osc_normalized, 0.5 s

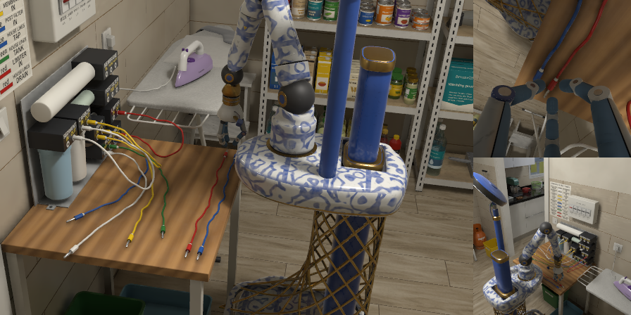R 289 -160 78, 1 -1 -100, 100 1 1, 24, tips 0 -20 147, 17 10 146, -17 10 147. Base. Camera -39 1747 1075, 14 -87 -48, -98 -18 4

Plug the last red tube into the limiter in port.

[0.056, 0.005, -0.101, 0.011, 0.009, 0.000, 0.66, 0.000, 0.000, 0.000, 0.000, 0.000, 0.000, 0.000, 0.000, 0.000, 0.000, 0.000, 0.000]
